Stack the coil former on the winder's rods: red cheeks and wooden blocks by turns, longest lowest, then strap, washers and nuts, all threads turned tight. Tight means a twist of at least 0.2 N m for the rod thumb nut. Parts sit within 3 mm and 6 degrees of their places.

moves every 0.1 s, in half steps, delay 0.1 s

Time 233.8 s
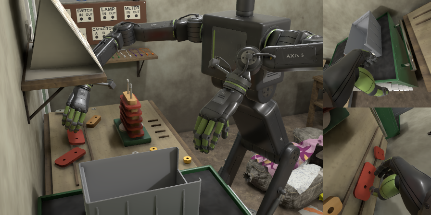C524 R422644538461591488521496402033t515523624i521570625m504571625r487572621l472573609e461579634 L535611454500600500577500563078t515500624i521407626m504407625r487406622l473407608e631556461

R501496501
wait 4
R503496500
hold
hold
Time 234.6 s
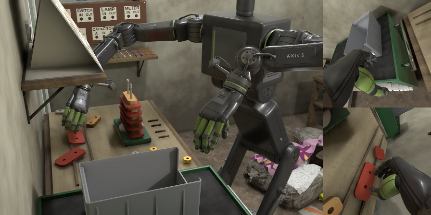C524 R422644538460591487521496402033t515523624i521570625m504571625r487572621l472573609e461580633 L535611454500600500577500563078t515500624i521407626m504407625r487406622l473407608e631556461

hold
R513508498509502502500e496488483
R522518496514506505500e494482473
R518518498512504505500
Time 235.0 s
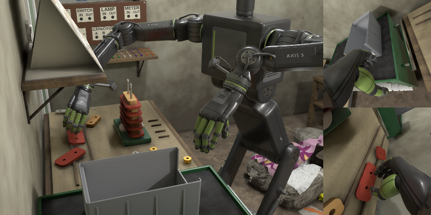C524 R423645537459591492520500402033t515523624i521570625m504571625r487572621l472573609e461579632 L535611454500600500577500563078t515500624i521407626m504407625r487406622l473407608e631556461

R508514500
R501510501
R500506503
hold
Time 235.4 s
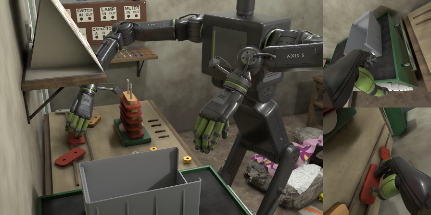C524 R425648537458590495519503402033t515523624i521570625m504571625r487572621l472573609e460578630 L535611454500600500577500563078t515500624i521407626m504407625r487406622l473407608e631556461

Ri500501501
hold
Ri501501501
hold
R499504504i501502500
R496504504
R496504504
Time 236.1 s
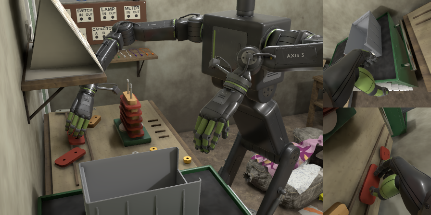C524 R425648537458590495519503402033t515523624i521570625m504571625r487572621l472573609e460578630 L535611454500600500577500563078t515500624i521407626m504407625r487406622l473407608e631556461

R496504504
R496504504i500502500
R495504506i500502501
R495504506
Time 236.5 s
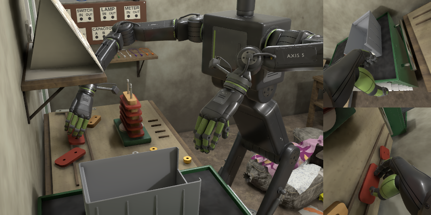C524 R424648537458591495519503402033t515523624i521571625m504571625r487572621l472573609e460578630 L535611454500600500577500563078t515500624i521407626m504407625r487406622l473407608e631556461

R496506504
R494506503
hold
R497500503
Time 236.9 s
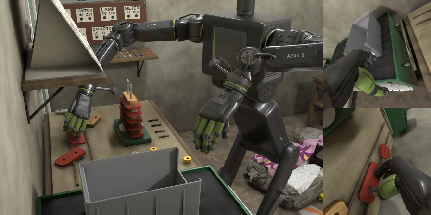C524 R423649537458591495519503402034t515523624i521572626m504571625r487572621l472573609e460578629 L535611454500600500577500563078t515500624i521407626m504407625r487406622l473407608e631556461

Ri499500500
hold
hold
hold
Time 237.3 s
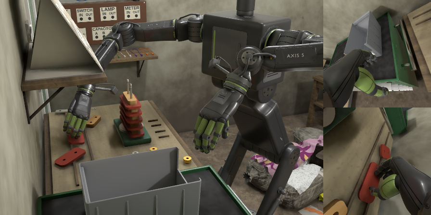C524 R423649537458591495519503402034t515523624i521572626m504571625r487572621l472573609e460578629 L535611454500600500577500563078t515500624i521407626m504407625r487406622l473407608e631556461

R497502503496494499500
R497504503493486499500i500499499
R499504501491482498500
R499504501493482496500
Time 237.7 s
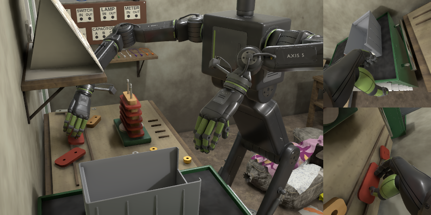C524 R422649537460591488527499404033t515522624i520571625m504571625r487572621l472573609e461581631 L535611454500600500577500563078t515500624i521407626m504407625r487406622l473407608e631556461

R500504503496486499500i501500500
R499506501499490499500t500501500i501501500
R499506501501492499500t500508499i500497500m500498500
R499506501501490499500t501514497i500493499m500496499
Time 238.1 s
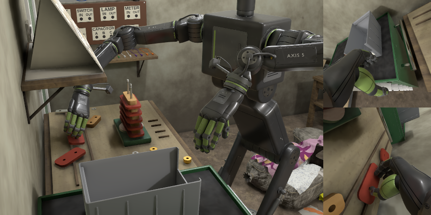C524 R422649537461591484534498406032t515524624i521571625m504571625r487572621l472573609e461584631 L535611454500600500577500563078t515500624i521407626m504407625r487406622l473407608e631556461

R499506501500486500500t501518496i500491499m500495499
R499504501500484500500t501511498
R499504501503482500500t500504499i501497499m500499500r500492500l500493500
R499504499503478500500t499500500i501497499
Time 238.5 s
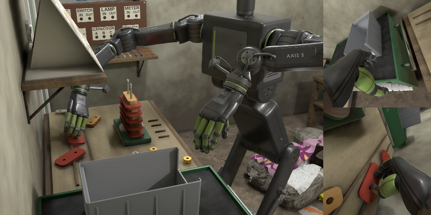C524 R421649537463591480544498410020t516532623i520569625m504566624r487570621l472572609e461586629 L535611454500600500577500563078t515500624i521407626m504407625r487406622l473407608e631556461

R497504500503476500500t499498501i501498500m500502501
R496504502503476500500t499497501i500499500
R496504502504478501500t499496501
R496504502504478501500t499495501i500501500m500501500
